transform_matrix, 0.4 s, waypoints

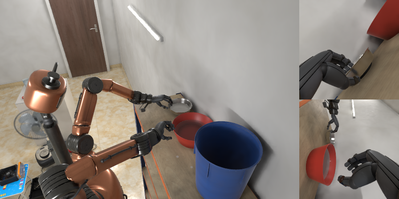R 460 -75 1679, 71 5 -71, 29 89 36, 25, tips 13 20 104, 17 58 105, 3 58 105, -11 58 102. L 591 297 1530, 67 -30 -67, -61 28 -74, 25, tips 13 -20 104, 17 -58 105, 3 -57 105, -10 -58 102. Camera 214 -744 2393, 19 79 -59, 96 -28 -6
right matrix: -0.647 0.290 0.705 0.460 0.455 0.889 0.053 -0.075 -0.612 0.355 -0.707 1.679; gripper: 0.025; thumb: 0.013 0.020 0.104; index: 0.017 0.058 0.105; middle: 0.003 0.058 0.105; ring: -0.011 0.058 0.102
left matrix: -0.412 -0.614 0.673 0.591 -0.911 0.280 -0.303 0.297 -0.002 -0.738 -0.675 1.530; gripper: 0.025; thumb: 0.013 -0.020 0.104; index: 0.017 -0.058 0.105; middle: 0.003 -0.057 0.105; ring: -0.010 -0.058 0.102

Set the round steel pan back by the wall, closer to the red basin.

right matrix: -0.647 0.289 0.706 0.460 0.455 0.889 0.053 -0.075 -0.612 0.355 -0.707 1.679; middle: 0.004 0.058 0.105; ring: -0.010 0.059 0.102
left matrix: -0.412 -0.643 0.646 0.554 -0.911 0.281 -0.301 0.301 0.011 -0.713 -0.701 1.590; gripper: 0.024; index: 0.017 -0.059 0.105; middle: 0.004 -0.057 0.105; ring: -0.010 -0.058 0.101
